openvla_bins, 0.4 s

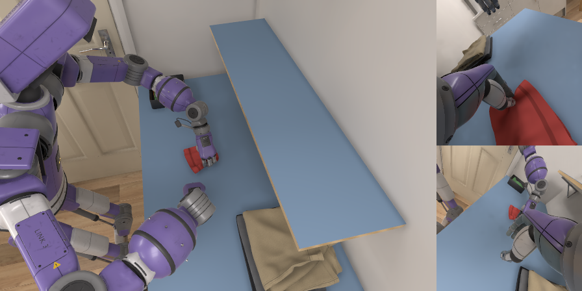R -77 194 872, 2 65 76, -16 -75 64, 39, tips 15 20 124, 21 74 125, 4 74 125, -13 75 122. L -53 73 1148, 3 63 78, -34 -72 60, 0, tips 14 -36 125, 19 -51 126, 4 -50 126, -12 -47 122. Base. Camera 1700, -3 -65 -76

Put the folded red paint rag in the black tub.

128 128 128 128 128 128 106 128 128 128 128 128 128 128 128 128 128 128 128 127 116 117 128 128 128 0 128 128 128 128 128 128 128 128 128 128 128 128 128 128 128
